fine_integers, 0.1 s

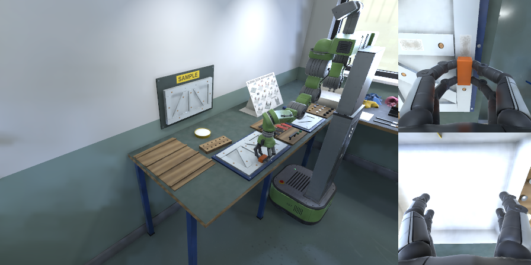R 149 -602 129, 0 0 -100, 0 100 0, 126, tips 18 -74 147, 18 74 147, -18 74 147, -18 -74 147. L 84 674 46, -1 1 -100, -100 1 1, 21, tips 18 18 145, 18 -19 145, -18 -19 145, -18 18 146. Base. Camera -385 1633 809, 62 -59 -51, -69 -72 0
14886,-60179,12863,-3,-31407,-39,12610,1844,-7384,14667,1842,7368,14672,-1842,7367,14672,-1842,-7366,14673,8431,67445,4591,-22046,22374,123,2096,1837,1794,14519,1842,-1902,14513,-1842,-1934,14510,-1842,1768,14575,0,0,0

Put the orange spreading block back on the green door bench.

14892,-60027,12968,-2,-31408,-21,12610,1844,-7381,14669,1842,7362,14674,-1842,7362,14674,-1842,-7362,14675,8882,67338,6355,-21951,22473,123,599,1802,-512,13417,1842,1595,12706,-1942,1541,12634,-1942,-1652,12779,-3,12,1
